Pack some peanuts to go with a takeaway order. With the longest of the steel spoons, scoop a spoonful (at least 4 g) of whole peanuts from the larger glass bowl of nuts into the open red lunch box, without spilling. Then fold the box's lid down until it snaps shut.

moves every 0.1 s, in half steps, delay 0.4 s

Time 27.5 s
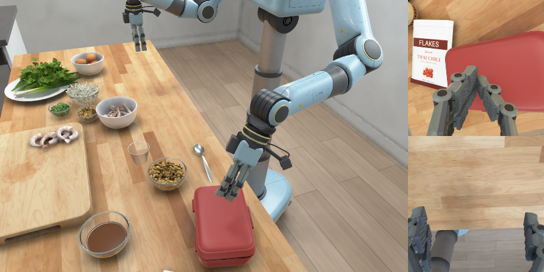C538 R433630566501600500462501592104e502598595 L522646371461586467507538592000e607583437

L510516501
hold
L502502502
hold
hold
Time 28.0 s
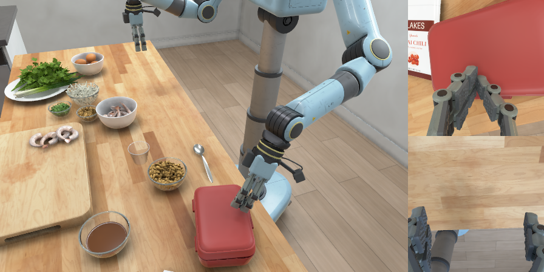C538 R433630566501600500462501592104e502598595 L529655372461586467507538592000e610584439

hold
L500502500
L500506500
L500510500
L500510500
L500510500498500498500
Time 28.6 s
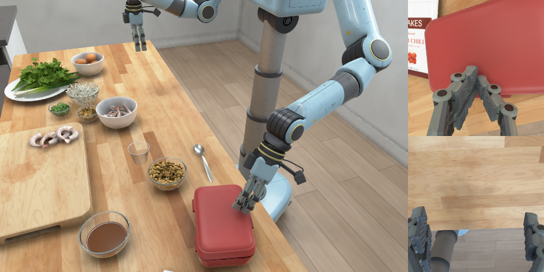C538 R433630566501600500462501592104e502598595 L530656372462586468507538592000e610584439

L500512500
L502516500
L500518500
L500522500
L500520500
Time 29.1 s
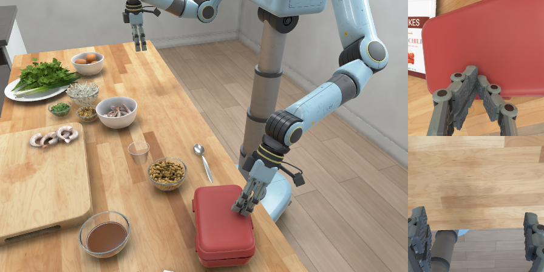C538 R433630566501600500462501592104e502598595 L530658372462586467508539592000e608586440

L500524500
L500502498502500500500
hold
hold
hold
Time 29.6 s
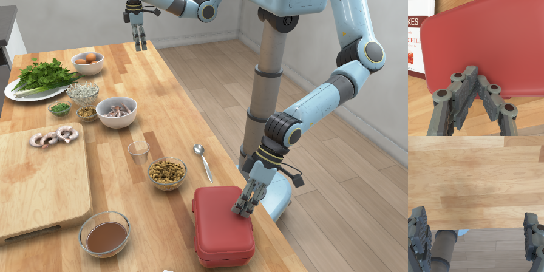C538 R433630566501600499462501592104e502598595 L530659372463586466508540591000e608587441

L502502502
hold
hold
L502492500
L500478496502500500497
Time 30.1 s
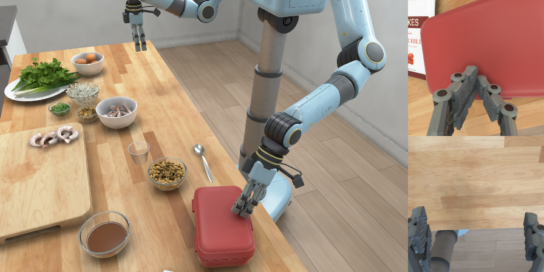C538 R433630566501600500462501593104e502598595 L529659371462586466508539592000e608586441

L499460490502500500507
L500448486500500500518
L498444482
L497448477500502500522
L497452475
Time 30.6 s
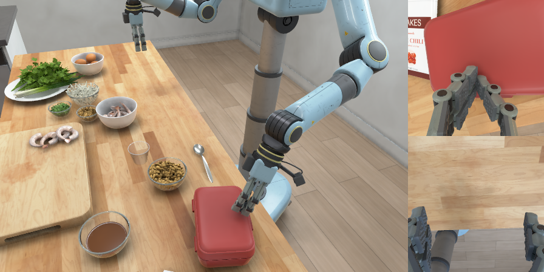C538 R433630566501600500462501592104e502598595 L529654371462587467508538592004e609584439

L497454475500500500525
L497454475
L497458477500500500514
L498470484
L499482490
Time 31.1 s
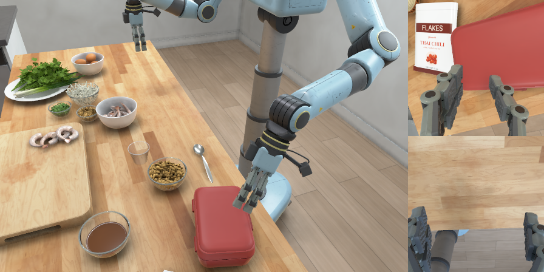C538 R433630566501600500462501592104e502598595 L529641365462587467508538592041e610576433

L501492494
hold
hold
hold
hold
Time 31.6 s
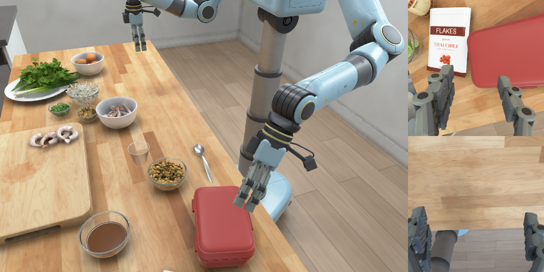C538 R433630566501600500462501592104e502598595 L528634361462587467508538592055e609573431

hold
hold
hold
hold
hold
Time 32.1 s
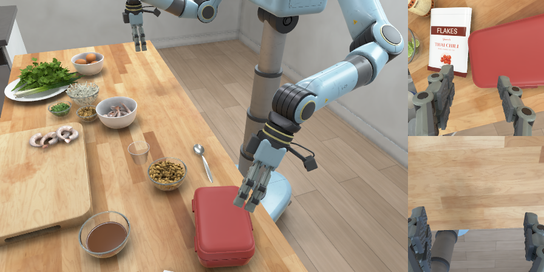C538 R433630566501600500462501592104e502598595 L528634360462587467508538592055e609573431

hold
hold
hold
hold
hold
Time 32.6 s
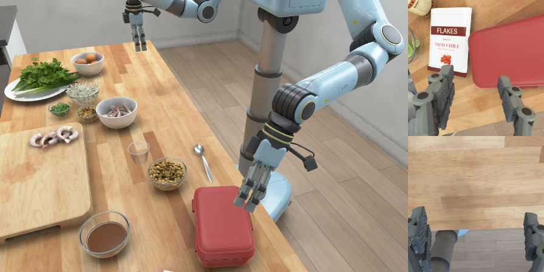C538 R433630566501600500462501592104e502598595 L528634360462587467508538592055e609573431

done
